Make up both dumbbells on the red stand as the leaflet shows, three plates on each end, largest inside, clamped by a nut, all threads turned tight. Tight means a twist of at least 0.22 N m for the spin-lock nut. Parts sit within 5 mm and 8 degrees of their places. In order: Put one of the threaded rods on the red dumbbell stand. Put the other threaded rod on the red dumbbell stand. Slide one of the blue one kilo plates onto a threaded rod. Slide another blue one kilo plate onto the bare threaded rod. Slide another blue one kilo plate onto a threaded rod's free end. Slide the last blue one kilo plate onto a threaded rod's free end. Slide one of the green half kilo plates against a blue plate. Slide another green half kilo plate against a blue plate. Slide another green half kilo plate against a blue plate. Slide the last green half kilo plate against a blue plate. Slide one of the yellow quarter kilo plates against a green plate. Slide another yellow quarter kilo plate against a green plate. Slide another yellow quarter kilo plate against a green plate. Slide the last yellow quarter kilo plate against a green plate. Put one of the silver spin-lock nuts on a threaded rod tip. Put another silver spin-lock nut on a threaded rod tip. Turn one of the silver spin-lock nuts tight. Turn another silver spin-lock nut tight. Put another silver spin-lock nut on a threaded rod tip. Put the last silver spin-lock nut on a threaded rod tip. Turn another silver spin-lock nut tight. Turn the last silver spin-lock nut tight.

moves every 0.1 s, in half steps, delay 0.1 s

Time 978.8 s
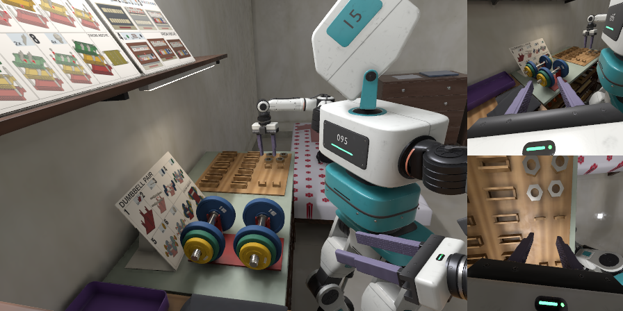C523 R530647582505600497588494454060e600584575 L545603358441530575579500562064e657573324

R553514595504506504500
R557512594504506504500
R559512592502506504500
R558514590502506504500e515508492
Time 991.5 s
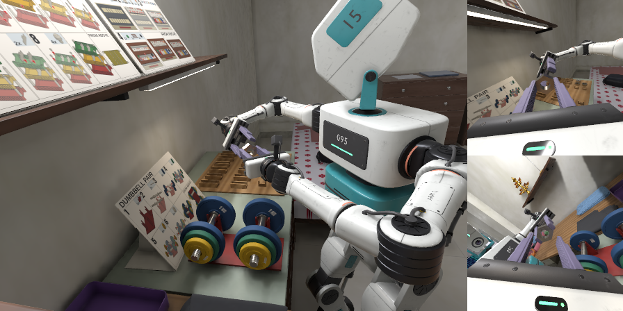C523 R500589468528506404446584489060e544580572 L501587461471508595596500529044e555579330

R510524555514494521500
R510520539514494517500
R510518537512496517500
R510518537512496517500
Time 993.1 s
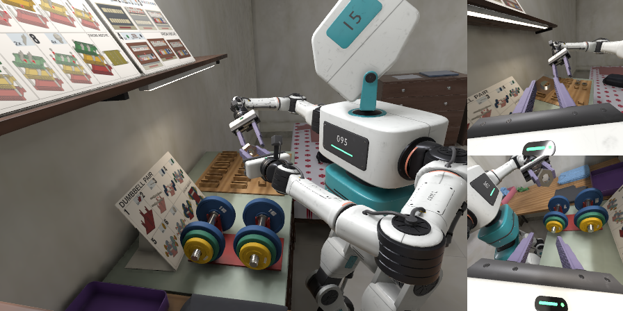C523 R508606505521553418412547508060e567581578 L501587461471508595596500529044e555579330

R509520543514498515500
R509520545514498515500
R509518545514498515500e526508499
R510524557516498516500e534510500
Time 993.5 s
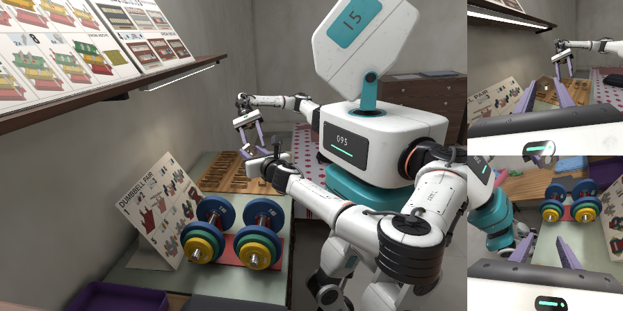C523 R510611516514565425406533511060e573581578 L501587461471508595596500529044e555579330

R515536579523498522500e550510498
R519542598527498525500e554514496
R520542604529498525500
R522542604529498521500
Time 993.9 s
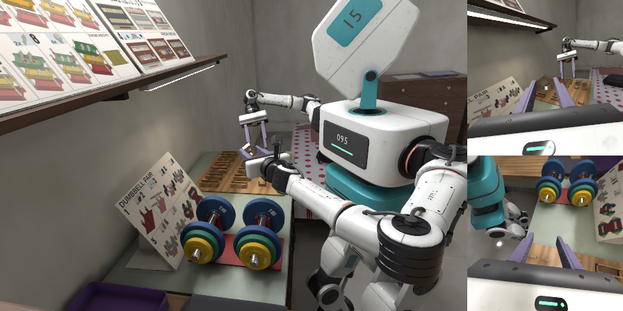C523 R514618535503578437402514514060e583584578 L501587461471508595596500529044e555579330

R522542604528498517500
R522540606528498515500
R522540606525498511500e539484492
R522540604525498507500e531482492
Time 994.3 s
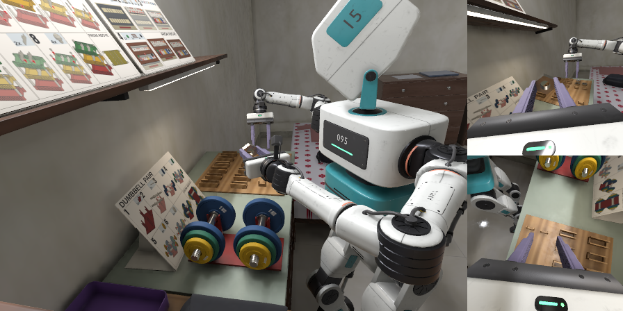C523 R518628558492589454401498514060e595585576 L501587461471508595596500529044e555579330

R521538600525498505500e523492493
R523536594523498504500e517502494
R522536592520498502500
R520534588520498500500
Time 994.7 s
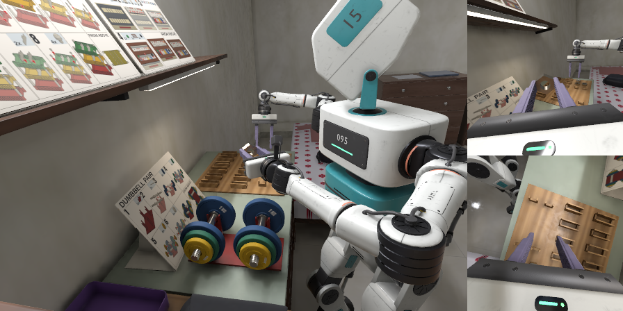C523 R523635577489594468401493512060e600583575 L501587461471508595596500529044e555579330

R522532586520498498500
R521530582518496498500
R521530580518496496500e490502503
R521530580517496494500
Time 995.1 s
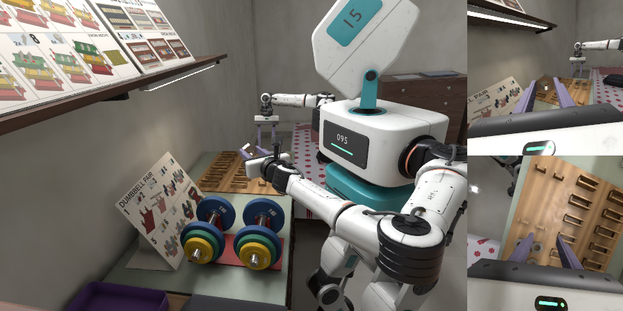C523 R528643599491598482401492508060e600582575 L501587461471508595596500529044e555579330

R519528578515494494500
R521528578515494494500
R521528576515494492500
R518530570513494492500
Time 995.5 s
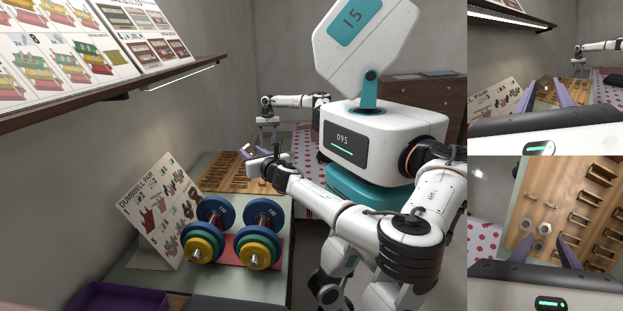C523 R533650616496600493400496503060e596581576 L501587461471508595596500529044e555579330

R515534559511494495500e478506504
R511530543510496497500e484508504
R507518523e494508501
R501508508
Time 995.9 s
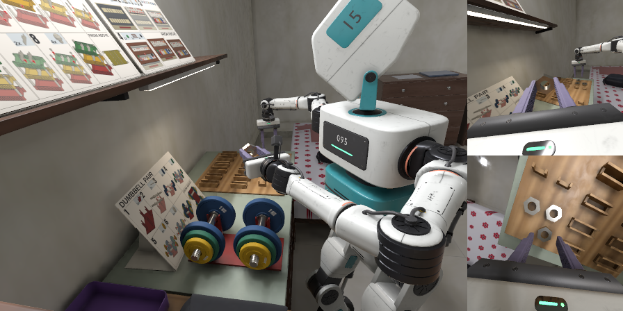C523 R536656627500600499400500499060e591582577 L501587461471508595596500529044e555579330

R500504502502500500500
hold
hold
hold
hold
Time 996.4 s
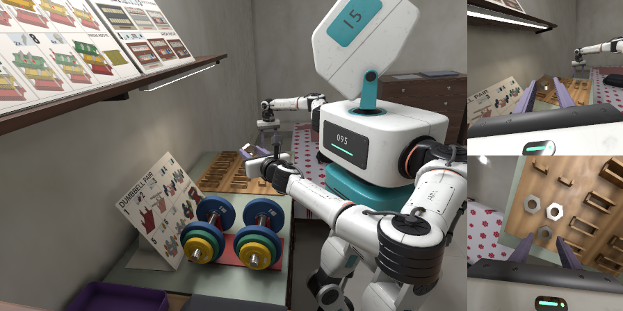C523 R536657628500600500400500499060e591582577 L501587461471508595596500529044e555579330

hold
R500498498
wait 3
R500516500500502500500
R500534502500506500500
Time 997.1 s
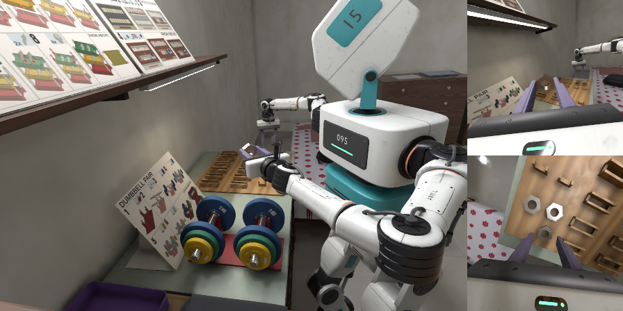C523 R536657628500600500400500499060e591582577 L501587461471508595596500529044e555579330

R500548502
R500556500
R500546500
R500528500
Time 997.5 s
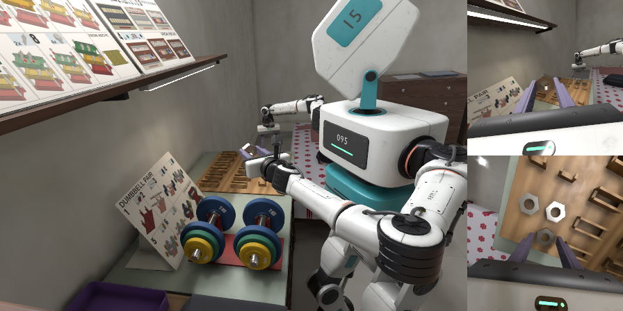C523 R536666628500600500400500501060e589584577 L501587461471508595596500529044e555579330

R500512500
hold
hold
R500500500500500500470
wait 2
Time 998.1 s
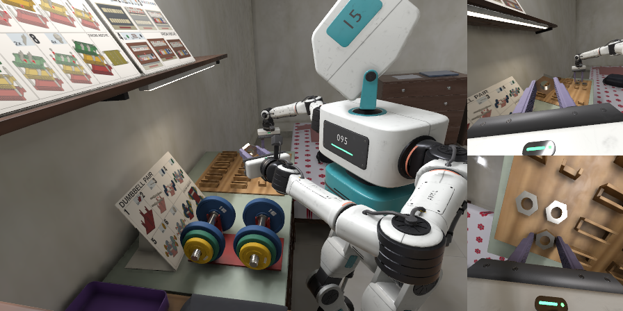C523 R536670628500600500400500501060e588585577 L501587461471508595596500529044e555579330

hold
hold
hold
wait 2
R498478496498500500500e506500497
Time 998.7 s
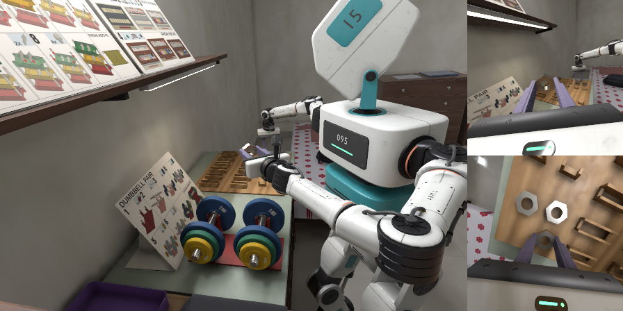C523 R536670628500600500400500501044e588585577 L501587461471508595596500529044e555579330

R494458487496498502500e512496499
R486444461492498505500e526490495
R475438436489496507500
R467440419485494510500
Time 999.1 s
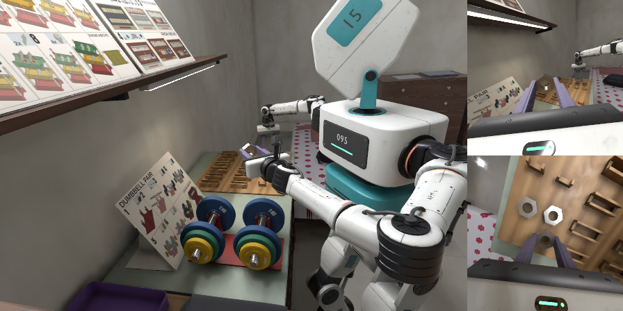C523 R534663624498600497400498500044e591584577 L501587461471508595596500529044e555579330

R464446409481494512500
R461450404479492512500e519506494
R461450404481492510500e510508497
R461448404481492508500e506506497
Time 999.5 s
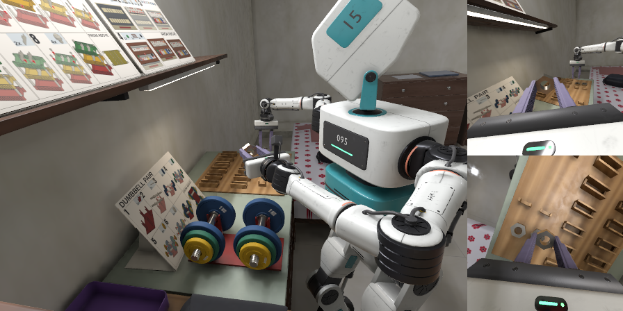C523 R527650605490598485401490496044e597583576 L501587461471508595596500529044e555579330

R463448404479490508500e498504500
R463448404479490506500e488502503
R461448404480490504500e482506504
R461448402480490502500
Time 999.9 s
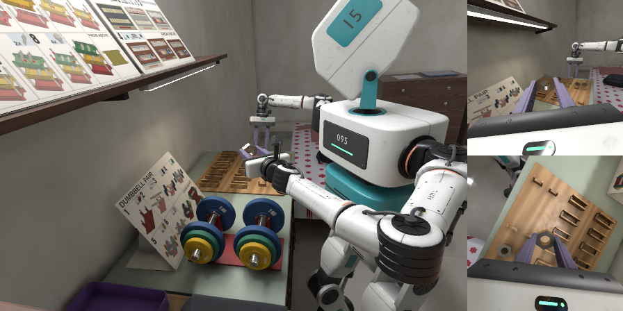C523 R519639584486595471402483491044e597584575 L501587461471508595596500529044e555579330

R465448403478490500500
R467448405478488498500
R467448405480488498500
R467446405479490494500e449498508
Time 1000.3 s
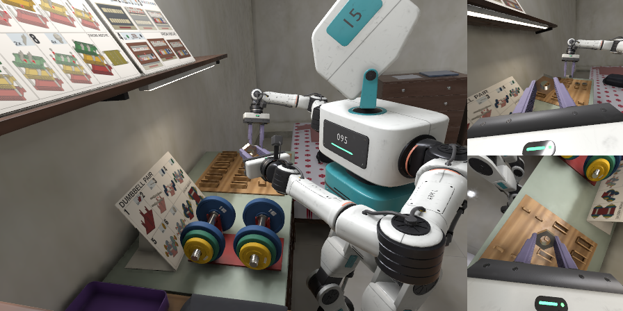C523 R511628563489589456403481486044e590583577 L501587461471508595596500529044e555579330

R467446405477490493500e442496506
R467446405477490491500e434496503
R469446405477490489500
R469446407477492489500
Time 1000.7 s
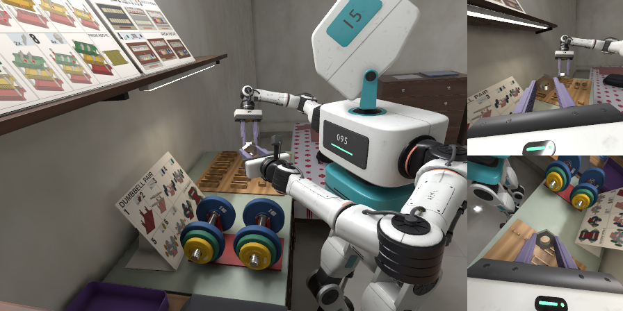C523 R504616542498581442403484481044e577582578 L501587461471508595596500529044e555579330

R469446407476492487500
R469444407476492485500
R467444407474492485500
R469444407474494485500
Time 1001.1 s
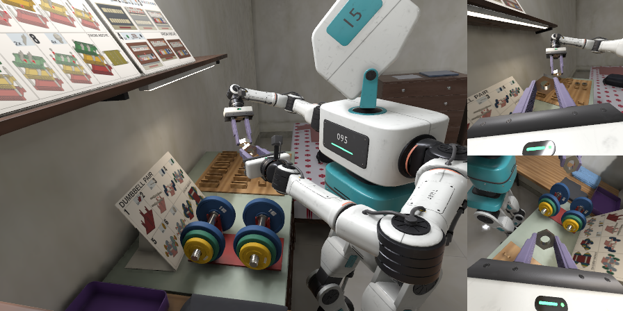C523 R497604521511570429403491477044e561579577 L501587461471508595596500529044e555579330

R472446411476494483500
R476456430480496486500
R483472452485498492500
R493486477492500497500
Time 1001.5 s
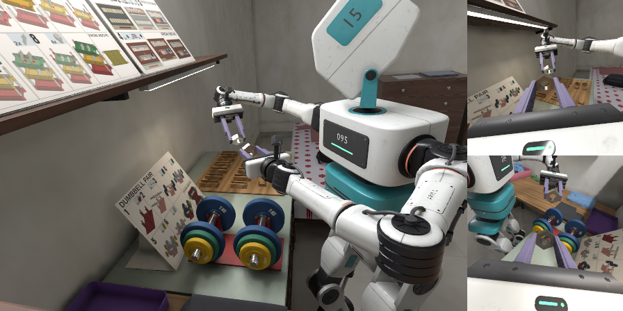C523 R491593502523555419404499473044e546576572 L501587461471508595596500529044e555579330

R499494494498500498500
hold
hold
hold
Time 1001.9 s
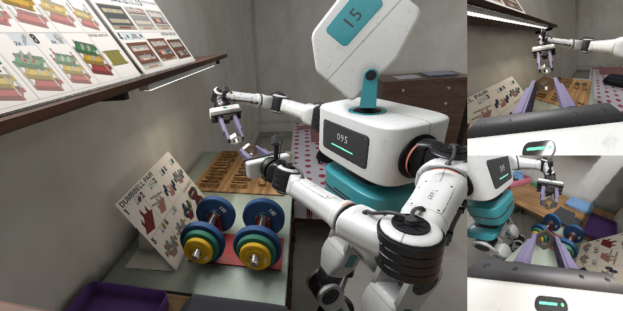C523 R490591499524551417404500472044e544576572 L501587461471508595596500529044e555579330

B500500504
B500500512
B500500522
R500500498 B500500530
B500500538
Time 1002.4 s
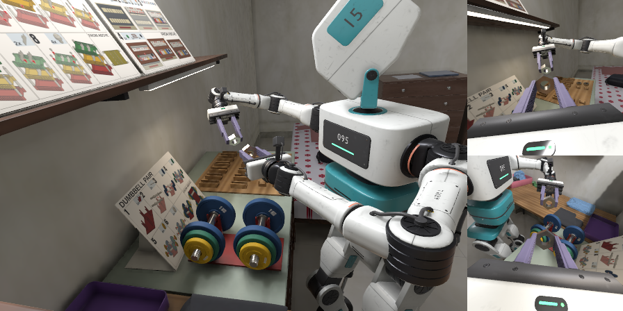C523 R488591495527551418405500469044e540576569 L500587457467508594594500533044e559579328

R500500498 L500498498 B500500546
B500500553
B500500559
B500500564
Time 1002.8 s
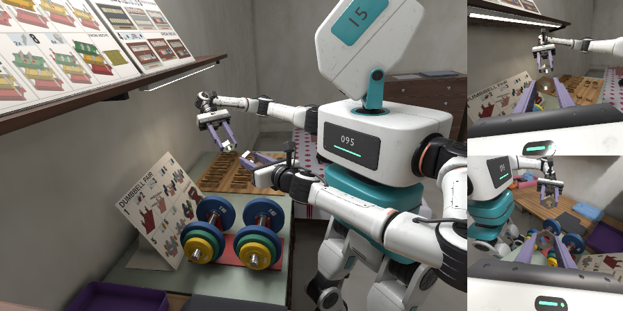C523 R482591478538551423410500456044e524576559 L500587442455508589589500545044e576579323

L502500500 B500500569
B500500573
R500498498 B500500577
B500500579
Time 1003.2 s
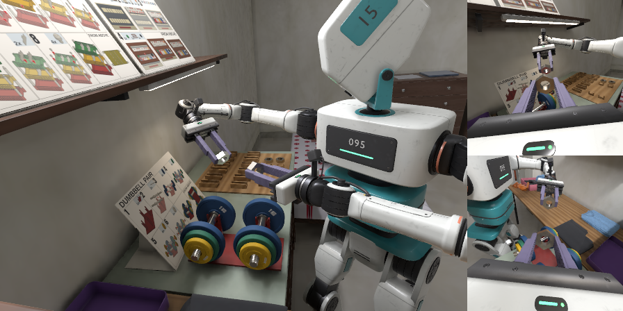C523 R478591452553551433421500438044e502576539 L503587420437508577578500563044e603579319

B500500580
B500500580
B500500579
B500500578
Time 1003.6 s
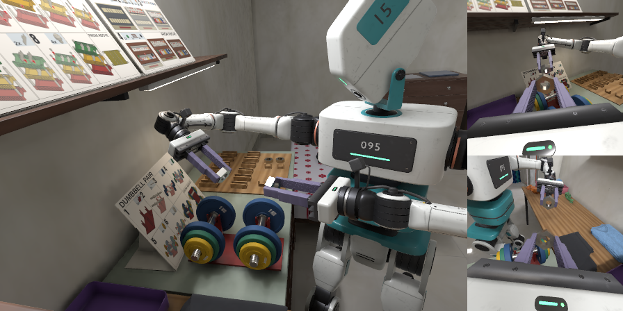C523 R481591420568551448439500421044e482576511 L513587396420508560560500580044e634579323

B500500575
B500500571
B500500567
R500500502 B500500562
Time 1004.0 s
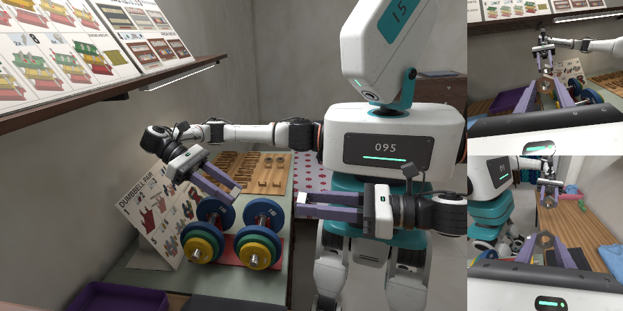C523 R489591395577551463456500410044e470576481 L525587378410508542542500591044e662579333

B500500556
B500500549
B500500541
B500500533
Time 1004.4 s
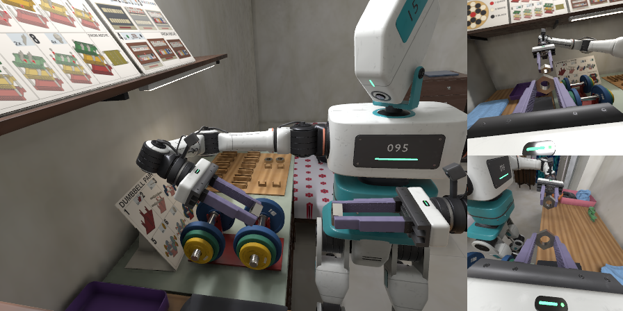C523 R500591375583551478474500403044e466576457 L539587364403508524525500597044e681579344

R498498502 B500500525
B500500517
R498498502 L498500502 B500500508
B506500502
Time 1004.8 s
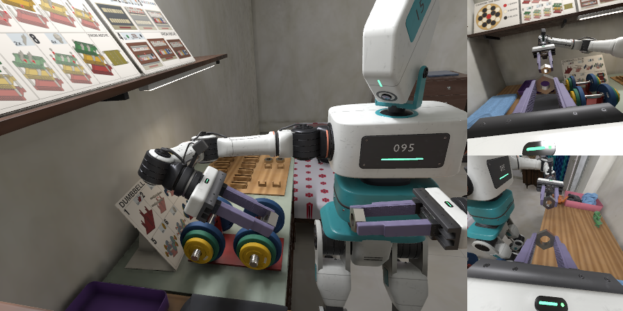C523 R508591365585551486483500401044e466576446 L547587358401508515515500599044e689579351

B520500499
L498500496 B535500499
B546500500
R500502496 B549500500
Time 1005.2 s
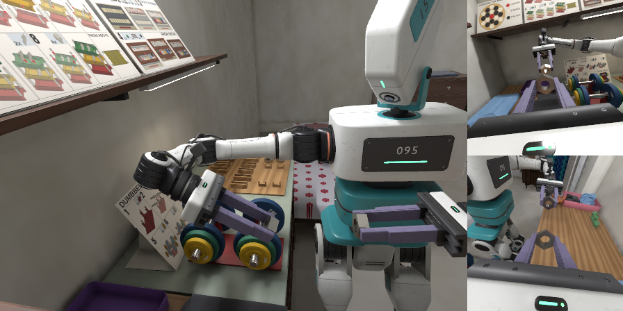C523 R506591358585551485483500401044e465576438 L546587351401508514514501599044e687579343

B544500500
B531500500
B515500500
hold
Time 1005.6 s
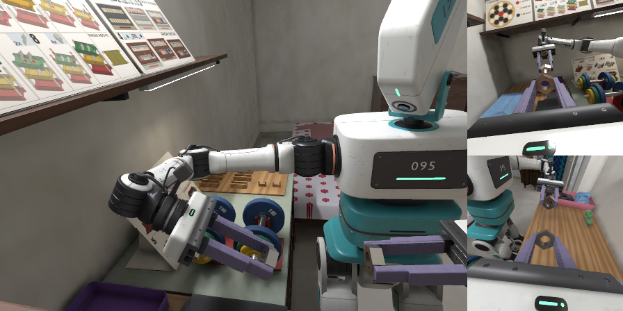C523 R503591338585551486484501401044e461576419 L542588331401508515515500599044e684579324

hold
hold
hold
hold
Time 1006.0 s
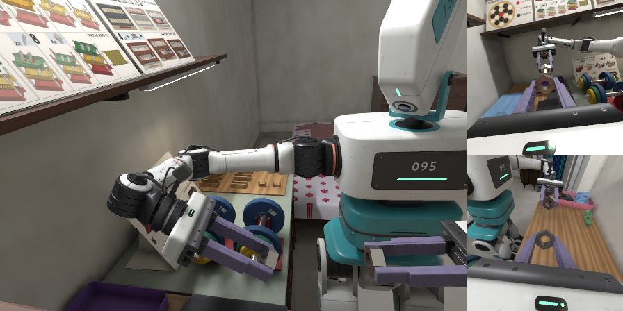C523 R503591338585551486483500401044e461576419 L542587332401508515515501599044e684579324

hold
hold
L500500500 B500500498
B500500492
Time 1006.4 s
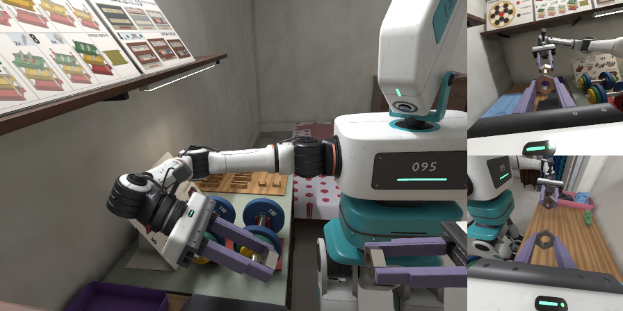C523 R503591338585551486483500401044e461576419 L542587331401508515515500599044e684579324

B500500485
B500500479
B500500473
B500500467
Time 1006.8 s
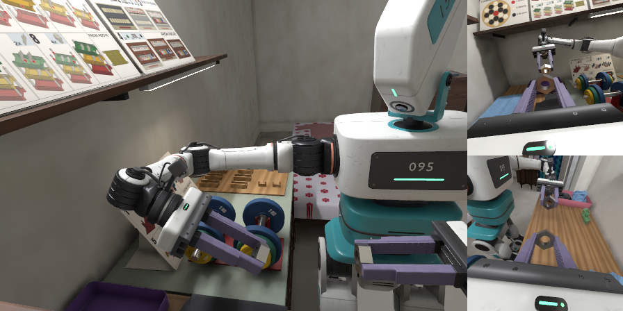C523 R500591342584551482479500402044e461576424 L539587334402508519519500598044e680579320

R498500502 B500500461
L498500502 B500500455
B500500450
B500500445
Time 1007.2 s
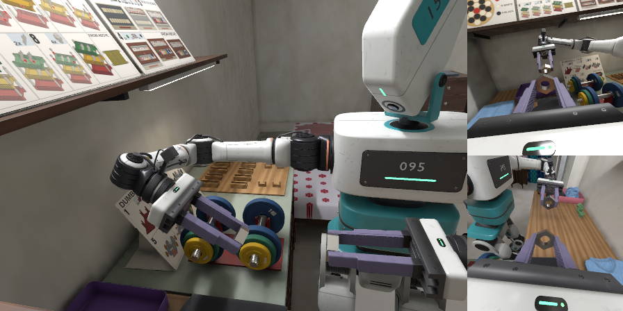C523 R490591357581551471466500406044e463576441 L528587343406508532532500595044e668579312

B500500440
R500498502 B500500436
B500500432
B500500428
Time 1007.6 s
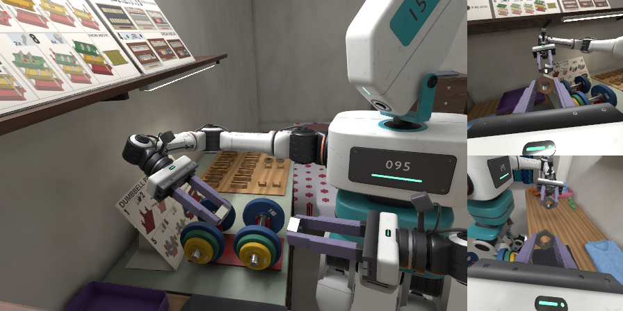C523 R480591379574551456449500414044e469576466 L514587358413508549549500587044e647579301

B500500425
L500498502 B500500422
B500500420
B500500419
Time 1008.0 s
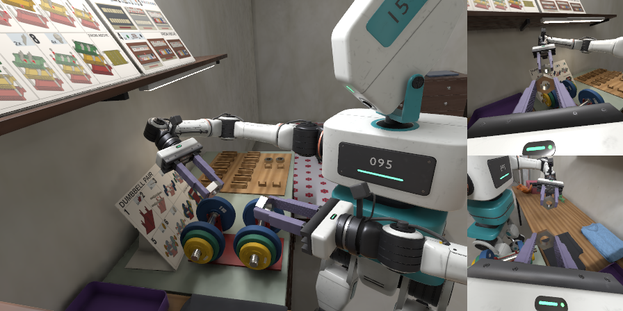C523 R474591408561551440430500428044e483576495 L503587380427508568569500573044e619579294

B500500418
B500500417
B500500417
B500500417
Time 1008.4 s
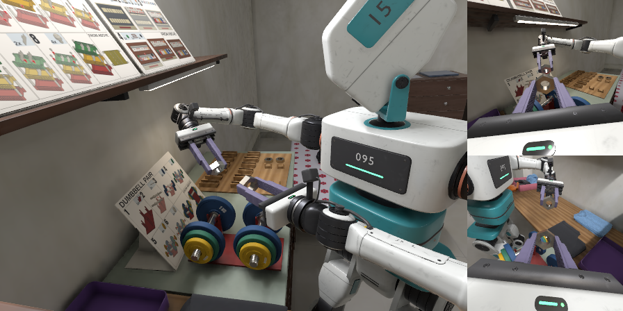C523 R475591441544551426414500448044e506576522 L496587407447508584585500553044e586579293

B500500418
B500500419
B500500421
B500500424
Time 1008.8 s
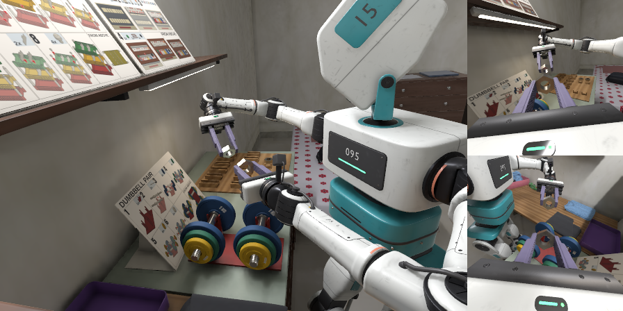C523 R483591468527551418405500469044e535576542 L496587430467508594594500533044e555579301

B500500427
B500500430
B500500433
B500500437
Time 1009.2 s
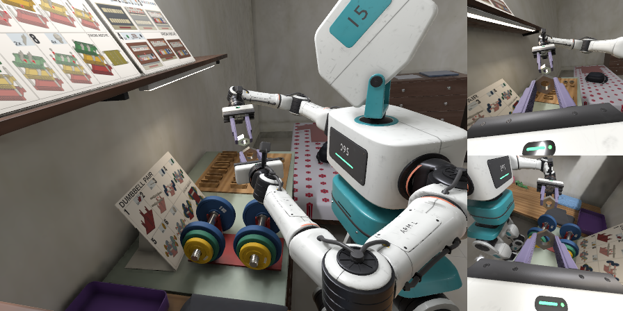C523 R497591493508551414400500491044e565576554 L501587453489508599599500511044e529579314

B500500442
B500500447
L500500498 B500500452
B500500458
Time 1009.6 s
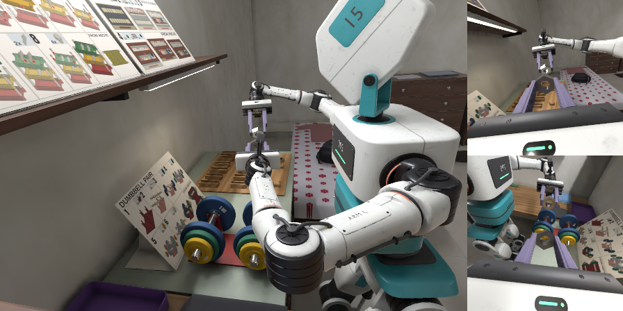C523 R514591512490551415401500511044e590576558 L510587473509508599600500491044e511579329

B500500464
L500498498 B500500470
R498500498 B500500475
B500500482
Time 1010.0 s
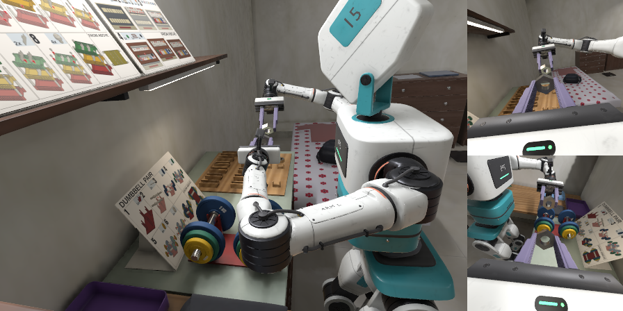C523 R525591521481551416402500522044e606576558 L516587482520508598598500480044e502579340

L498500498 B500500488
hold
R500498498
hold
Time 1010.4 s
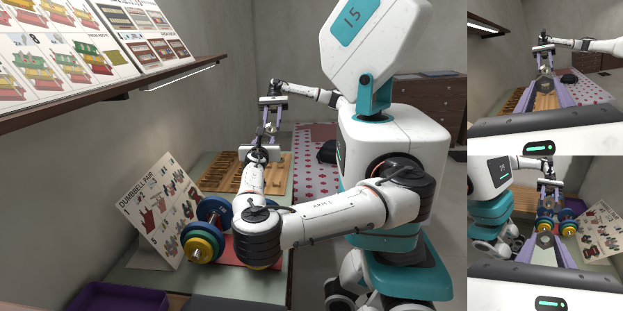C523 R527591523479551417403500524044e611576558 L518587484523508597597500477044e499579344

hold
hold
B502500500
B509500500
B515500500
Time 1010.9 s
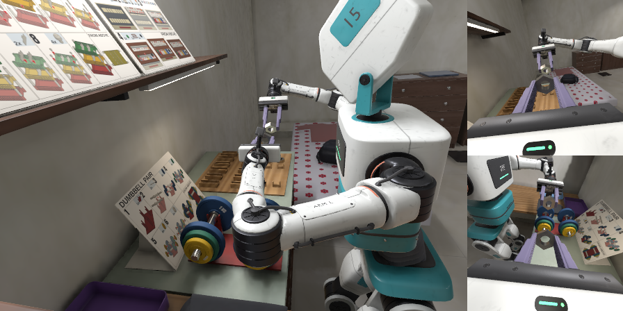C523 R527591523479551417403500524044e610576558 L517587484522508597597500478044e498579343

B514500500
hold
hold
hold
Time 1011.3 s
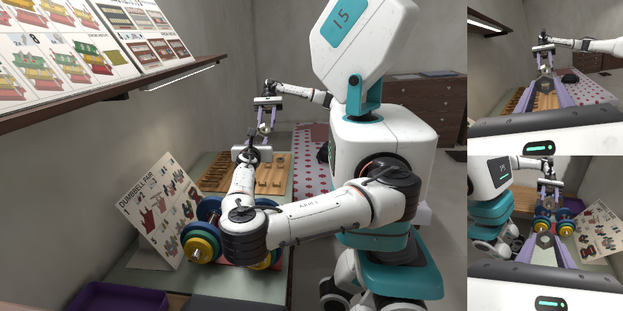C523 R521591524480551417403500524044e605576559 L512588485523508597597500477044e494579345

hold
hold
hold
hold
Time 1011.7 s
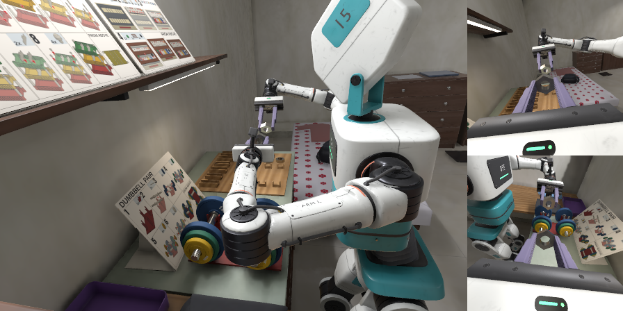C523 R522591524479551417403500524044e606576559 L513587485522508597597500478044e494579345

R500502500 L500504500
R500514500e500514500 L500514500e500514500
R500530500e500532500 L500530500e500530500
R500542500e500542500 L500542500e500544500
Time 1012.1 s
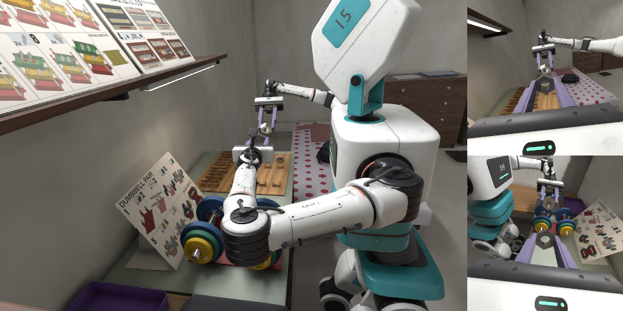C523 R522592524479551417403500524044e606577559 L513589485522508597597501478044e494580345

R500550500e502544500 L500550500e500552500
R500548500e502542500 L500548500e500550500
R500542500e500540500 L500542500e500544500
R500538500e500540500 L500538500e500538500
